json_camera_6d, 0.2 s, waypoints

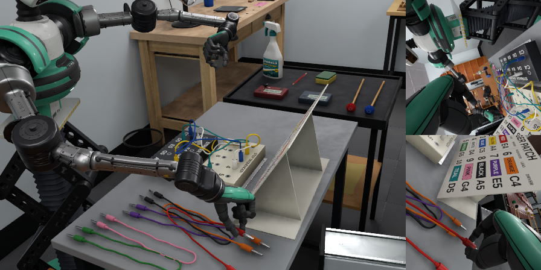R 83 218 995, 24 93 27, 72 -36 60, 2, tips 15 35 124, 16 59 125, 7 44 64, -10 43 57, -22 41 52. L 58 -248 1506, 27 77 -58, 96 -17 21, 8, tips 15 -30 124, 15 -63 125, 6 -43 74, -10 -40 66, -22 -39 59. Base. Camera 1550, -7 -89 -46
{"right": {"position": [0.083, 0.218, 0.995], "rotation": [-0.657, -0.051, 0.752, 0.715, -0.359, 0.600], "gripper": 0.002, "thumb": [0.015, 0.035, 0.124], "index": [0.016, 0.059, 0.125], "middle": [0.007, 0.044, 0.064], "ring": [-0.010, 0.043, 0.057], "little": [-0.022, 0.041, 0.052]}, "left": {"position": [0.058, -0.248, 1.506], "rotation": [-0.064, 0.617, 0.784, 0.962, -0.172, 0.214], "gripper": 0.008, "thumb": [0.015, -0.030, 0.124], "index": [0.015, -0.063, 0.125], "middle": [0.006, -0.043, 0.074], "ring": [-0.010, -0.040, 0.066], "little": [-0.022, -0.039, 0.059]}, "base": [0.000, 0.000, 0.000]}

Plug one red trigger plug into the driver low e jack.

{"right": {"position": [0.077, 0.207, 1.008], "rotation": [-0.750, 0.002, 0.661, 0.604, -0.405, 0.687], "gripper": 0.000, "thumb": [0.016, 0.041, 0.122], "index": [0.017, 0.053, 0.123], "middle": [0.007, 0.044, 0.064], "ring": [-0.010, 0.043, 0.057], "little": [-0.021, 0.041, 0.053]}, "left": {"position": [0.058, -0.248, 1.506], "rotation": [-0.065, 0.617, 0.785, 0.962, -0.171, 0.214], "gripper": 0.009, "thumb": [0.015, -0.029, 0.125], "index": [0.015, -0.063, 0.126], "middle": [0.006, -0.043, 0.074], "ring": [-0.010, -0.040, 0.065], "little": [-0.021, -0.040, 0.059]}, "base": [0.000, 0.000, 0.000]}
